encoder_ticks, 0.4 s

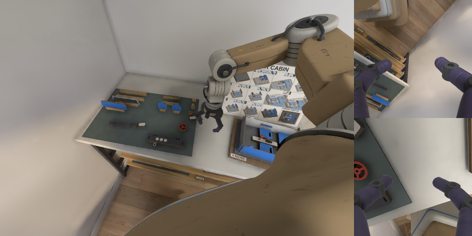R joints 93 53 -115 113 -71 -8 -53, 324 -358 117, 0 -4 -100, -93 -36 2, 56, tips 0 -37 146, 0 36 147. L joints 10 143 48 129 -76 73 69, 180 297 503, 0 1 -100, 4 100 1, 60, tips 0 39 146, 0 -38 146. Torso joints 587. Base. Head -31 52. Camera 80 -40 650, 53 -32 -78, -52 -85 0
3111,2650,740,3333,1246,1958,1450,56,0,-37,146,0,36,147,2162,3676,2599,3521,1182,2884,2830,60,0,39,146,0,-38,146,587,0,0,2048,1690,2634

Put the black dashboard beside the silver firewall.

3037,2429,804,3173,1246,1971,1902,60,0,-38,146,0,38,146,2165,3678,2598,3518,1179,2888,2824,60,0,39,146,0,-38,146,586,0,0,2048,1690,2634
